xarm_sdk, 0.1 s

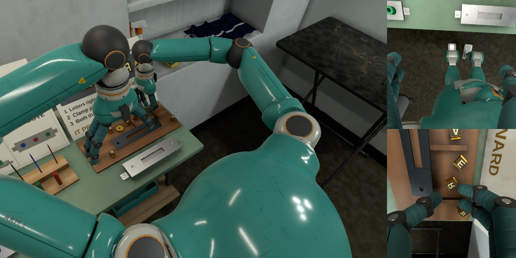R 576 -98 822, -1 1 -100, 100 7 -1, 21, tips 0 -22 145, 12 17 146, -12 17 146. L 329 123 1051, 0 0 -100, 0 -100 0, 126, tips 0 75 145, 12 -74 147, -12 -74 147. Base. Camera -25 274 1540, 44 -47 -76, -64 -76 10
right.set_servo_cartesian([576.1, -97.7, 822.2, -179.6, -0.3, 93.8])
right.set_gripper_position(141)
right.move_thumb(0.0, -21.5, 145.3)
right.move_index(11.5, 16.5, 146.3)
right.move_middle(-11.5, 16.5, 146.3)
left.set_servo_cartesian([329.0, 122.8, 1051.3, 180.0, 0.0, 0.1])
left.set_gripper_position(850)
left.move_thumb(0.0, 75.1, 145.4)
left.move_index(11.5, -74.1, 146.5)
left.move_middle(-11.5, -74.1, 146.5)
base.move(0.0, 0.0, 0.0)

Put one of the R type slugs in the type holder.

right.set_servo_cartesian([576.2, -97.8, 822.7, -179.7, -0.3, 94.0])
right.set_gripper_position(95)
right.move_thumb(0.0, -20.5, 145.3)
right.move_index(11.5, 17.5, 146.3)
right.move_middle(-11.5, 17.5, 146.3)
left.set_servo_cartesian([328.9, 122.8, 1051.3, 180.0, 0.0, 0.1])
base.move(-0.1, 0.2, 0.0)
